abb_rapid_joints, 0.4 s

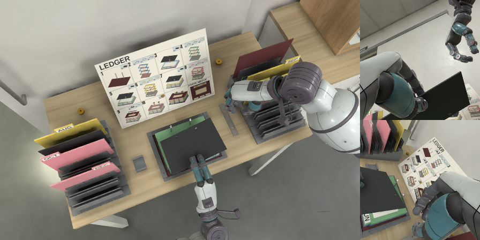R joints 101 42 -50 90 78 -81 -4, 834 -194 250, 0 -1 -100, 72 69 -1, 13, tips 21 41 153, 34 75 154, 9 75 155. L joints 65 30 -69 113 -73 -68 103, 746 -18 136, 98 -12 -15, -16 -12 -98, 0, tips 23 -48 153, 29 -66 152, 5 -65 153. Torso joints 425. Base. Camera 539 124 1114, 35 -13 -93, -36 -93 -1
T_ROB_R: MoveAbsJ [100.8,42.0,-49.5,89.8,77.6,-81.2,-3.7], vmax, fine, tool0;
T_ROB_R: g_MoveTo 13.4;
T_ROB_R: Set_thumb [21.4,41.0,152.8];
T_ROB_R: Set_index [33.9,74.7,154.1];
T_ROB_R: Set_middle [8.5,74.9,154.5];
T_ROB_L: MoveAbsJ [64.8,30.2,-68.8,112.6,-72.7,-68.5,102.6], vmax, fine, tool0;
T_ROB_L: g_MoveTo 0.0;
T_ROB_L: Set_thumb [22.7,-48.4,152.6];
T_ROB_L: Set_index [28.8,-66.5,151.6];
T_ROB_L: Set_middle [5.5,-65.0,153.4];
Set_torso [424.7];
Set_base [0.0,0.0,0.0];

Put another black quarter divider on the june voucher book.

T_ROB_R: g_MoveTo 13.7;
T_ROB_R: Set_thumb [21.4,40.9,152.8];
T_ROB_R: Set_middle [7.8,75.3,154.0];
T_ROB_L: MoveAbsJ [66.2,32.9,-72.1,109.8,-82.9,-65.4,104.1], vmax, fine, tool0;
T_ROB_L: Set_thumb [31.3,-76.7,140.6];
T_ROB_L: Set_index [28.9,-50.3,144.4];
T_ROB_L: Set_middle [6.4,-59.5,150.9];
Set_base [0.0,-0.1,0.0];
